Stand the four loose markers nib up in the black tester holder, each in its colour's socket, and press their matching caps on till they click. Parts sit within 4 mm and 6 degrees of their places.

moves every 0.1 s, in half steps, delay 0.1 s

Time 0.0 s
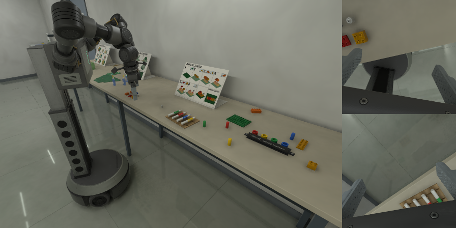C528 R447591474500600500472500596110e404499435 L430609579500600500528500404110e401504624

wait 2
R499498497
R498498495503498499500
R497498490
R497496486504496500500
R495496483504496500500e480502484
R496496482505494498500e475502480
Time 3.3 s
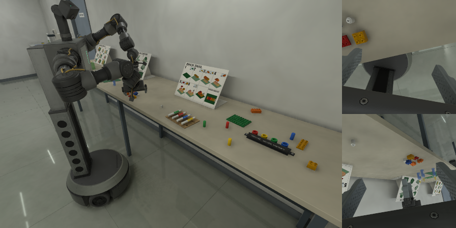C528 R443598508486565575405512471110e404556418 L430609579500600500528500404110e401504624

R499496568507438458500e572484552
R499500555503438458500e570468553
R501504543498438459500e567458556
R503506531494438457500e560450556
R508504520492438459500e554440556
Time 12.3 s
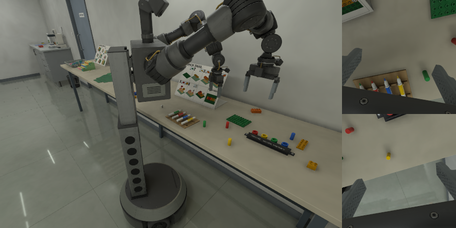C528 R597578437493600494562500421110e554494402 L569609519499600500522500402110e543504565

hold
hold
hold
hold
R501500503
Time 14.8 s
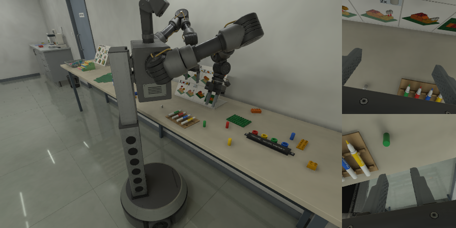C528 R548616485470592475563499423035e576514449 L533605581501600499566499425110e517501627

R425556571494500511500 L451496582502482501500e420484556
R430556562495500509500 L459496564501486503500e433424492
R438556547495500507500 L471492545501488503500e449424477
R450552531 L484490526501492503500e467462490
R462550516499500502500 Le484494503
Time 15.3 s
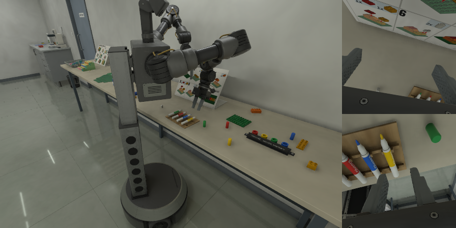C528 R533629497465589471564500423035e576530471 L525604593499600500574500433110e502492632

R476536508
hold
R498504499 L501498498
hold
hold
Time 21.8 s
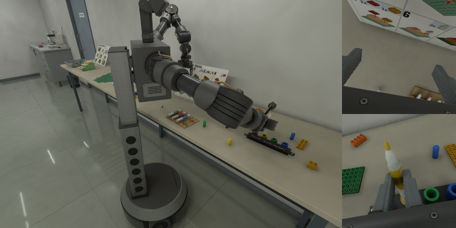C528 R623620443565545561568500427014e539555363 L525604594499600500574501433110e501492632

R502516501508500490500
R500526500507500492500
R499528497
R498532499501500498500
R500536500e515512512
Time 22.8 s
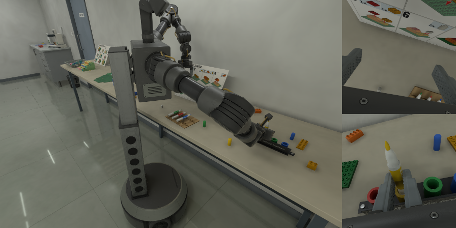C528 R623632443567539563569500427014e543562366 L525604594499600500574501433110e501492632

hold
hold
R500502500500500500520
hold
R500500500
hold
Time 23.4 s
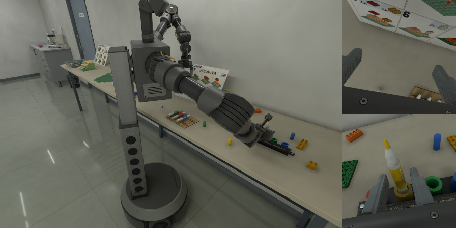C528 R623633443567539563569500427034e543563366 L525604594499600500574501433110e501492632

R490492492500500500496
R472482477
R446474472497500503500
R421472482493500508500
R407478510488498515500
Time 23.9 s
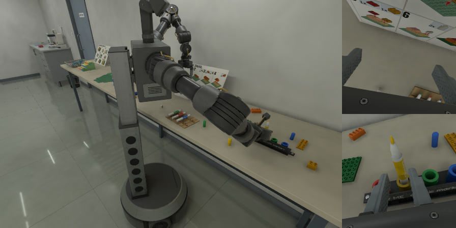C528 R611628439566544561568500427030e534559360 L525604593499600500574501433110e501492632

R409490543482496521500
R418502566477494528500
R426508575474494531500e544476520
R426508575474494531500
R424506572474494531500
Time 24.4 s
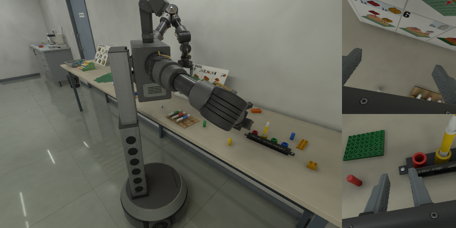C528 R591628455550569553571502430030e538553361 L525604594499600500574501433110e501491632

R421506569474496531500
R421504569473496533500e620446604
R423504572473496533500e631432636
R425504571473496533500e625428659
R423504570475498533500e606430671
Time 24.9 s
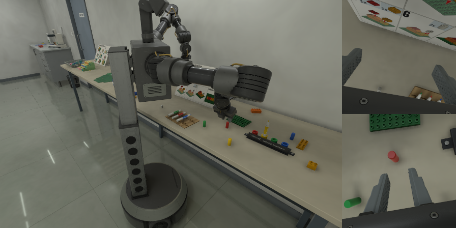C528 R573629470529587539572506431030e565541387 L525604594499600500574501433110e501491632

R422504567475498533500e585432680
R420502567475498533500e564440681
R419502568475498533500e544454672
R421500569477498534500e525468652
R421500569479498535500e511480638
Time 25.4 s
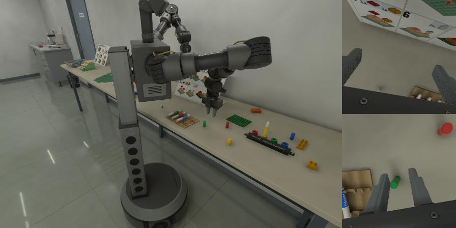C528 R554630487502598520571513430030e580528429 L525604594499600500574501433110e501491632

R421498569479498535500
R420498567479498535500
R419496568479500535500
R419496568481500535500
R419496570481500535500
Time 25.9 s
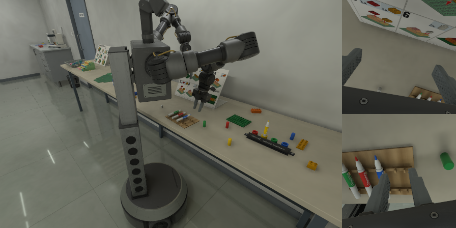C528 R534629504473596502566520428030e579529457 L525604594499600500574501433110e501492632

R421498569481500535500e487532589
R419500568484500532500e480536589
R420506567487502525500
R427516554492502516500
R445526533
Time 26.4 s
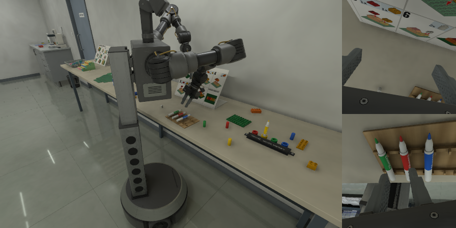C528 R513631522450586490560526424030e575539479 L525604594499600500574501433110e501491632

R467524514499500502500
R486514503
hold
hold
R500500500
R498504499
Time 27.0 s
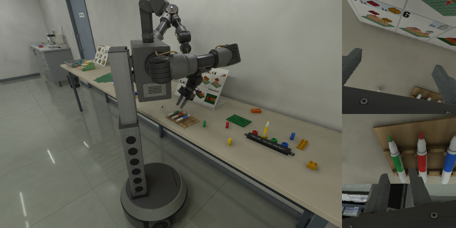C528 R510634523450586490560526424030e573542482 L525604594499600500574501433110e501491632

R484528498
R470552495
R464560493
R470550493
R482528496
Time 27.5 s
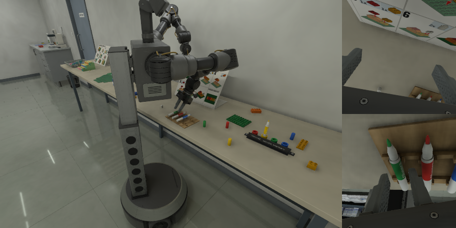C528 R504644522450586490560526424030e572552486 L525604594499600500574501433110e501491632

R492510497
hold
R500500500500498500470
hold
R500502500500500500500
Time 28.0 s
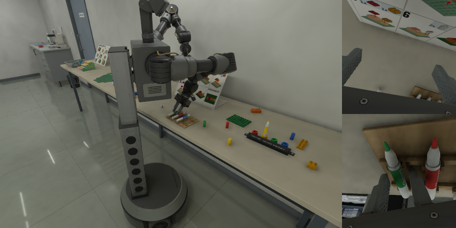C528 R503645522450586490560526425030e571554486 L525604594499600500574501433110e501491632

hold
hold
hold
hold
hold
R501472498
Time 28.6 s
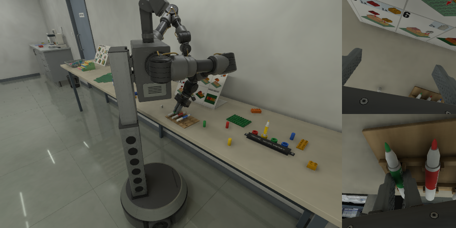C528 R503646522450586490560526424014e571554486 L525604594499600500574501433110e501491632

R504444495
R521422484503500497500e515428469
R541420470505500493500e517414453
R567434452507500486500
R586454440511498481500
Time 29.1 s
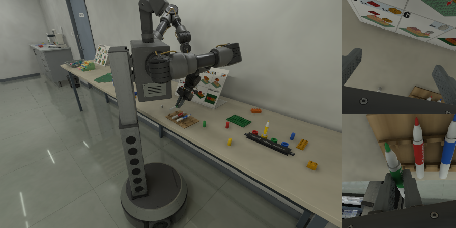C528 R511629516455589493561525425014e575537477 L525604594499600500574501433110e501492632

R595468433515498476500
R600472430517498472500
R600474430515500469500
R599474434515500469500
R597474433515500469500e497454386
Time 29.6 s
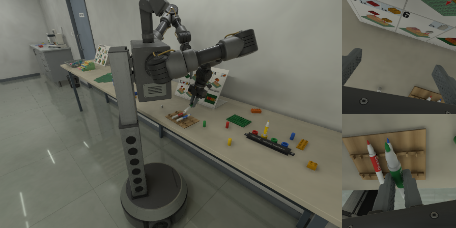C528 R535622499477597505567520429014e579523450 L525604594499600500574501433110e501492632

R597474433517500470500e489462379
R599472432517502470500
R599472434517502470500
R597470433517502470500
R597470433519502471500
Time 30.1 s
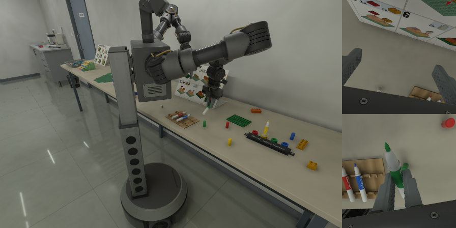C528 R562614481505597522571512431014e574518417 L525604594499600500574501433110e501492632

R597470433519502471500e449514360
R599470432519502471500
R599470434519502473500
R597470433519504473500
R597468433519504471500
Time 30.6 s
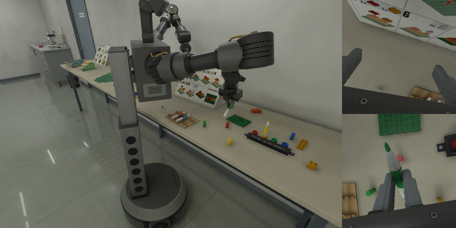C528 R584608466525590536572507431014e559525384 L525604593499600500574501433110e501492632

R599466434521504472500
R597466433521504472500
R598466431521504472500e430538434
R597466433521504472500e440536448
R597466433521504472500
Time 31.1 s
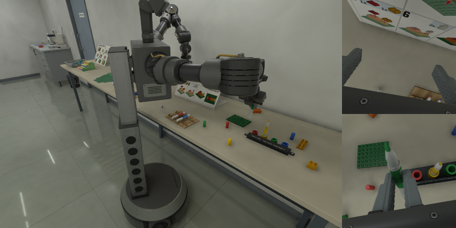C528 R609599449546573550571502430014e542536365 L525604593499600500574501433110e501492632

R594476435522504474500
R594492436522504474500
R579530446522504476500
R559568460519504477500
R532594478515504482500
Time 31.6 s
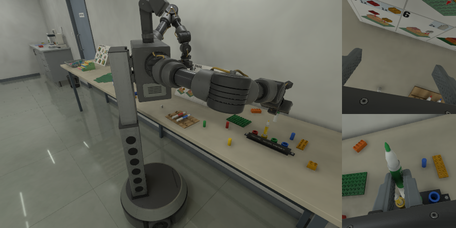C528 R629602434561553559569500428014e537545361 L525604594499600500574501433110e501492632

R514598492511502487500
R499584502507502492500e522530515
R496564505
R498536506
hold
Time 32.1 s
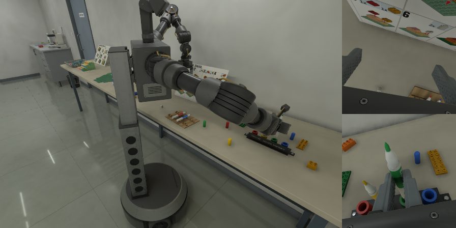C528 R631620433566545561568500427014e541553363 L525604594499600500574501433110e501491632

hold
hold
R499508502
R499518502
R499528502e501520503
R500532500
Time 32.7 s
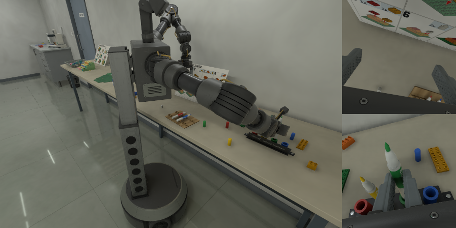C528 R631623434565545561568500427014e542555364 L525604594499600500574501433110e501492632

R498536499
R500534500
R500532500
R499526502
R498518499
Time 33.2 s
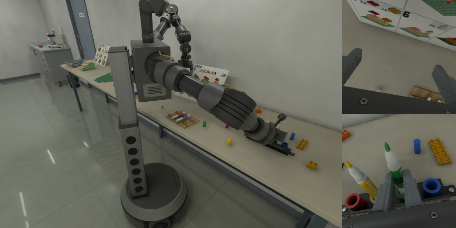C528 R631632434565545561568500427014e544560366 L525604594499600500574501433110e501492632

hold
hold
R500502500
hold
R500502500499500502520
hold
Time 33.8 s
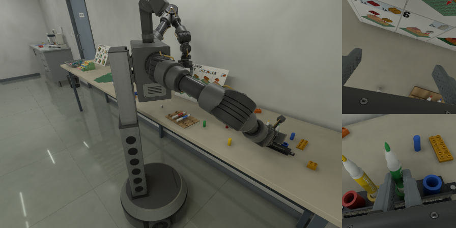C528 R631632434566545561568500427014e544560366 L525604594499600500574501433110e501492632

hold
hold
hold
hold
R490492492
R473480475
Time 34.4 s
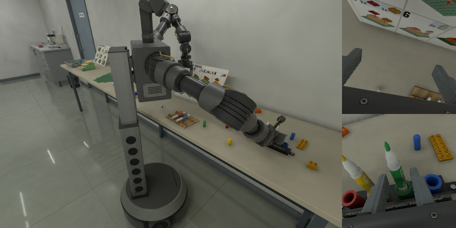C528 R630632433565546561568500427034e544560366 L525604594499600500574501433110e501492632

R446472472497500503500
R418468485493500508500
R405476514488500515500
R409490545481500523500
R418502568474500529500
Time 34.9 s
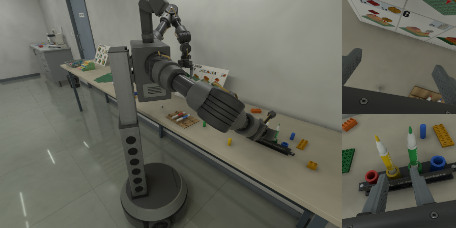C528 R610627435559559555568501426034e531554358 L525603593499600500574501433110e501492632

R421508575471500532500
R420510573471502532500e565472539
R418508572471502532500e588464556
R418504572471502532500e609452580
R418504572471500532500e621444606
